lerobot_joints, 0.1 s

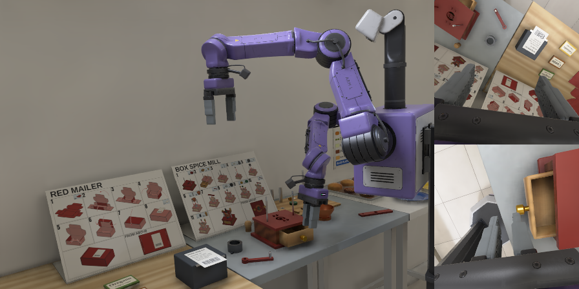R joints 100 -8 71 106 66 72 31, 278 156 96, 7 15 -99, 90 -44 0, 20. L joints 164 -13 -33 84 54 -109 5, 467 356 466, 0 0 -100, 0 100 0, 94. Torso joints 828. Base. Camera -265 1341 568, 60 -79 -15, -80 -60 -7
{"right_j1.pos": 100.3, "right_j2.pos": -8.3, "right_j3.pos": 71.3, "right_j4.pos": 105.9, "right_j5.pos": 66.5, "right_j6.pos": 72.3, "right_j7.pos": 30.8, "right_grip.pos": 22, "left_j1.pos": 164.0, "left_j2.pos": -13.3, "left_j3.pos": -33.1, "left_j4.pos": 84.0, "left_j5.pos": 54.4, "left_j6.pos": -108.5, "left_j7.pos": 4.5, "left_grip.pos": 100, "t1.pos": 827.7, "forward.pos": 0.0, "left.pos": 0.0, "turn_left.pos": 0.0}

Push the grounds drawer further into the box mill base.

{"right_j1.pos": 95.3, "right_j2.pos": -12.5, "right_j3.pos": 66.7, "right_j4.pos": 101.9, "right_j5.pos": 62.6, "right_j6.pos": 69.1, "right_j7.pos": 34.3, "right_grip.pos": 22, "left_j1.pos": 164.1, "left_j2.pos": -13.4, "left_j3.pos": -33.0, "left_j4.pos": 84.0, "left_j5.pos": 54.5, "left_j6.pos": -108.6, "left_j7.pos": 4.7, "left_grip.pos": 100, "t1.pos": 827.8, "forward.pos": 0.1, "left.pos": 0.0, "turn_left.pos": 0.0}
